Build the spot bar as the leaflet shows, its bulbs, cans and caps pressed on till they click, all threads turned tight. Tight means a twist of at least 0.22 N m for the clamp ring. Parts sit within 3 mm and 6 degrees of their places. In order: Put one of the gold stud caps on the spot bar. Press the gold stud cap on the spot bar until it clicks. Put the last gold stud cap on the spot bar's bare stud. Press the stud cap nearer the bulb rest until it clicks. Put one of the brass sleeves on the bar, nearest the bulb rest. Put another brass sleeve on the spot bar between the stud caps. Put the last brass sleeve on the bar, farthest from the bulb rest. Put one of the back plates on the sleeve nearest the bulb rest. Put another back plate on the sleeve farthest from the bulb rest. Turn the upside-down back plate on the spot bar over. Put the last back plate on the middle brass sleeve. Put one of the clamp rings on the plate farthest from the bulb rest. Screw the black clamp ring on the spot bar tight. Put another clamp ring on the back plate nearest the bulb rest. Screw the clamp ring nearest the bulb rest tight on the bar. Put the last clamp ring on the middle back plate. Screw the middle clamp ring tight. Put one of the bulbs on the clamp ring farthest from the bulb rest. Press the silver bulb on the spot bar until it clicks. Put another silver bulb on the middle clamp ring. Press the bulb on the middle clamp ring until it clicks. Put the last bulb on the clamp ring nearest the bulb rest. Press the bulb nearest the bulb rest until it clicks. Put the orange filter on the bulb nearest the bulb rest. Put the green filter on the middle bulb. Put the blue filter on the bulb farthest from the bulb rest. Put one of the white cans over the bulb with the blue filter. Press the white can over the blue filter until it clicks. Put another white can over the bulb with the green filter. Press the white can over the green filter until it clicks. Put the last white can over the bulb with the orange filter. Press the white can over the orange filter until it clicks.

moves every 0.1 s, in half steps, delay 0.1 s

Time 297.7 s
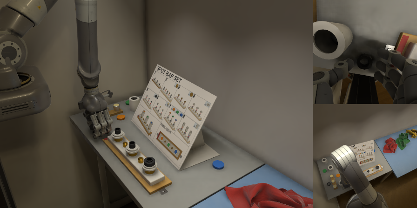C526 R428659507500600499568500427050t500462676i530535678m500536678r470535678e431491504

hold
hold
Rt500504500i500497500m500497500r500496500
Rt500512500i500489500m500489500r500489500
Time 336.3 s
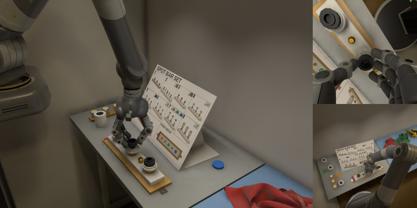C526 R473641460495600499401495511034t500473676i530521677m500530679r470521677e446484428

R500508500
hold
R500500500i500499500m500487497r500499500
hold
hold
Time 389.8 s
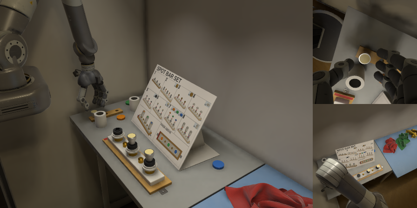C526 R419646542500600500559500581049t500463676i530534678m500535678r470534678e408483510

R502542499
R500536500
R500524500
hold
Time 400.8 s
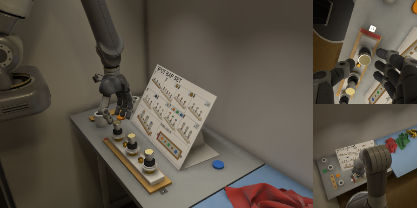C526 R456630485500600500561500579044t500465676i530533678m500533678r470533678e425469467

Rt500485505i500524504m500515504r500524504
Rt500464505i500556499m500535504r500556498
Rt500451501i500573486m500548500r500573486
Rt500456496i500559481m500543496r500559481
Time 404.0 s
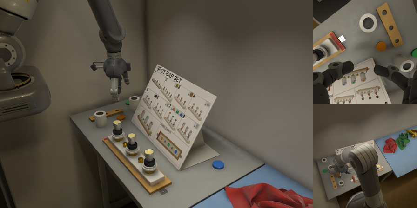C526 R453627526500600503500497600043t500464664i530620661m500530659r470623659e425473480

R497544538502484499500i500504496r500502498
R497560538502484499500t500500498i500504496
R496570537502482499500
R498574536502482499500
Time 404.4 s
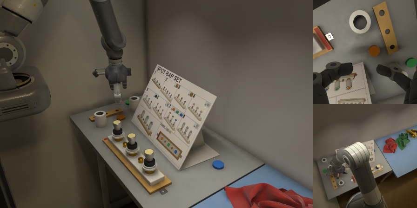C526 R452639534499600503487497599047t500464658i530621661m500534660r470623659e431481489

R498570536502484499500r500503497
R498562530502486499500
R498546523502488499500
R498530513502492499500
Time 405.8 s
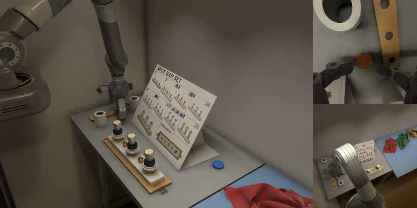C526 R451660543499600504473496596047t500464658i530621660m500534660r470622659e439500504

R499518498
hold
R500502500
hold
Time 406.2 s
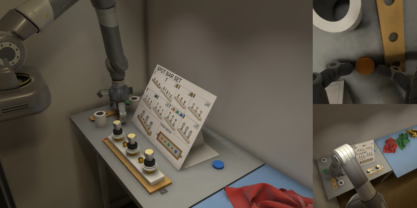C526 R451664543499600504473496596047t500464658i530621660m500534660r470622659e440503506

Rt500508500i500504497m500492500r500502498
Rt500500501m500499500
Rt500502499i500501499m500496499r500500499
Rt500505500i500501499m500495500r500503497
Ri500501499m500495501
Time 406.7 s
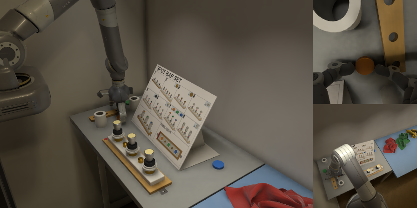C526 R451664543499600504473496596042t500466658i530624658m500531660r470621660e440503506

Rm500496501
Rt500499500m500499500
Rt500501499i500498501m500496498r500503497
Rt500502498i500494505m500494497r500499500
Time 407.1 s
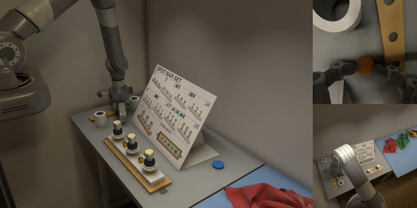C526 R451664543499600504473496596035t500470658i530624657m500527660r470621660e440503506

Ri500493506m500495498r500497502
Rt500504499i500493506m500493498r500497502
Ri500492506m500493497r500498501
Rt500505498i500492506m500492497r500499501
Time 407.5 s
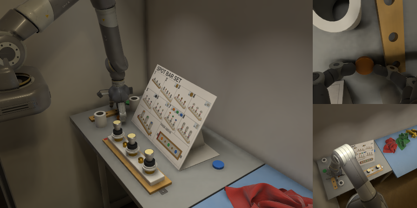C526 R451664543499600504473496596034t500469658i530617664m500527660r470612667e440503506

Ri500492505m500491496r500499500
Ri500492505r500499500
R500494500i500492505
R500482500i500492505r500493504
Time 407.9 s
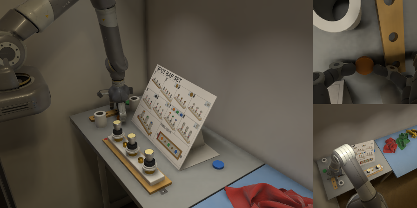C526 R451664543499600504473496596034t500469658i530607670m500527660r470609669e440503506

R501458498i500492504r500492505
R501434496
R501416483i500496502r500495503
R504406463i500496502
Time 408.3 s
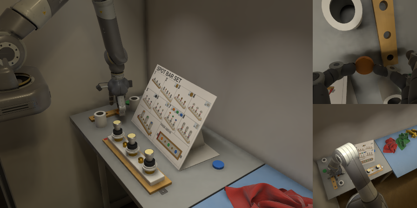C526 R451653542499600504472496596034t500469658i530598675m500527660r470601674e438496502

R506406436
R507412408
R508430391
R510454383498502501500
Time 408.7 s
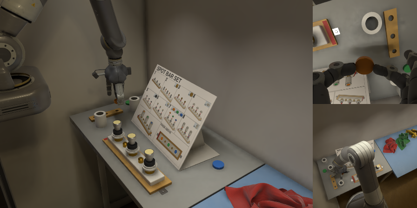C526 R452633526499600505472495596034t500469658i530595676m500527660r470600675e432479483

R511476378
R511492378499502502500
R511504386
R509510402500502500500
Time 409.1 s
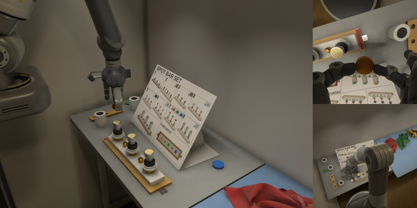C526 R454628500499600505474495596034t500469658i530595676m500527660r470600675e429470465

R505514426
R503518451498502501500
R503516474
hold
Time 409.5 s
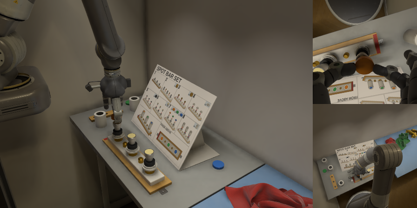C526 R455632485499600505475495597034t500469658i530595676m500527660r470599675e431470456

hold
hold
hold
R500502500499500498500
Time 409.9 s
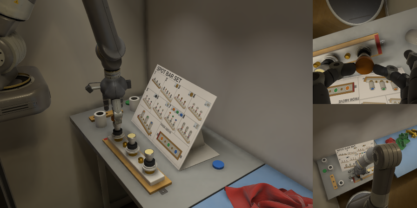C526 R456632485499600504475495597034t500469658i530595676m500527660r470599675e431471456

R498506501
R499508502499500498500
R501510502
R500510500
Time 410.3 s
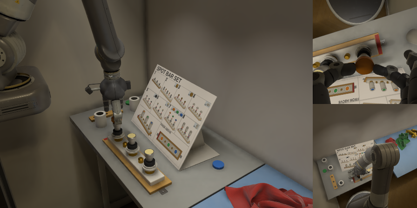C526 R456633485500600504475496597034t500469658i530595676m500527660r470599675e432471458

R500508500
R500506500
R500506500
R500506500
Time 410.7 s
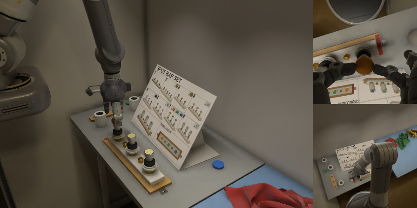C526 R456635485500600504475496597034t500469658i530595676m500527660r470599675e433472460

R500504500
R500504500
R500506500
R500508500
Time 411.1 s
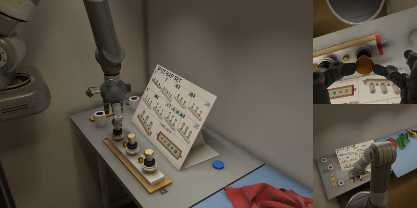C526 R456636485500600504475496597034t500469658i530595676m500527660r470599675e434473461

hold
hold
Rm500492497
Rt500502499m500496498
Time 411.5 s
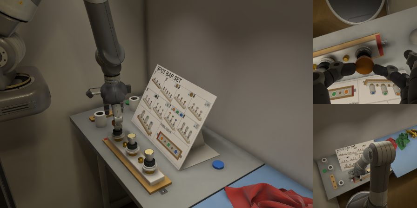C526 R456637485500600504475496597034t500469658i530595676m500527660r470599675e435474461

Rt500499500m500501500
Rt500498500m500502500
Rt500496500m500504500
Rt500494500i500508496m500507500r500507496
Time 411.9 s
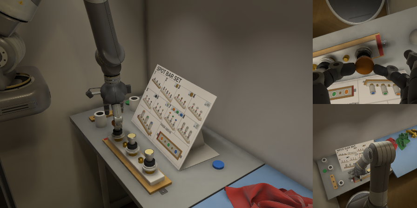C526 R456637485500600504475496597036t500468658i530595676m500528660r470599675e435474461

Ri500517491r500514491
Ri500519489r500519487
Ri500516489r500517488
Ri500512491r500512491
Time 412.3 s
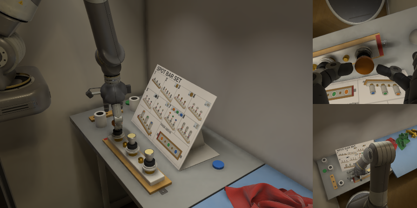C526 R456637485500600504475496597047t500464658i530611668m500534660r470614665e435474461

Ri500510492r500507494
Ri500507494
Ri500504496
Rr500503497
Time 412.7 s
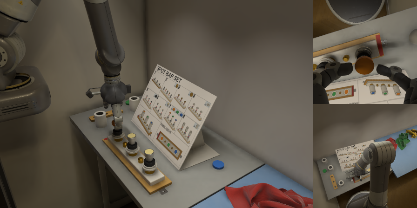C526 R456637485500600504475496597048t500463658i530623659m500534660r470622660e435474461

R500492500r500504496
R501478502500498500500
R500472515498490499500r500505496
R499474534498482499500t500501500r500503497
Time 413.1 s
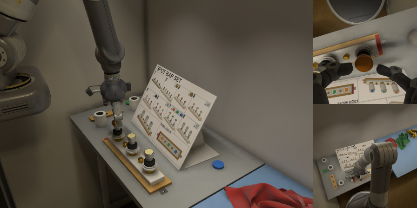C526 R456634485500600504473496596048t500463658i530624657m500534660r470622660e433472460

R499484561496468499500r500503497
R497494584496454499500r500501499
R495502604496446499500
R494508616498442499500
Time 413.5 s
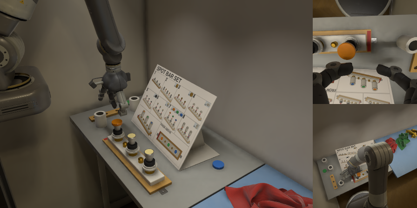C526 R455631501501600501447500585047t500464658i530624657m500534660r470625657e431472465

R493514621498440499500
R493516619498438499500
R493518619499438498500
R495518618499440498500
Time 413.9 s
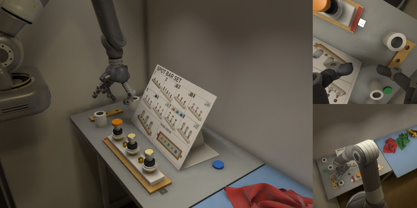C526 R454634527501600499414502551047t500464658i530624657m500534660r470625657e436479478

R497520620499440498500
R499522619501440498500
R502526616501440498500
R506532613501440498500
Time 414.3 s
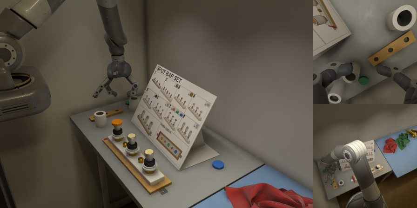C526 R454639554503600499400503506047t500464658i530624657m500534660r470625657e441491492

R510540605500446500500
R511548597500452500500
R514550577500462500500
R512548557501472502500
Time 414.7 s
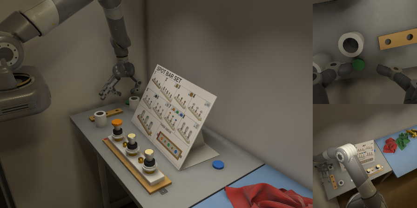C526 R456649576503600498406502466047t500464658i530624657m500534660r470625657e446509505

R511538538501482502500
R509526522500488500500
R505512511500494500500
R501504504
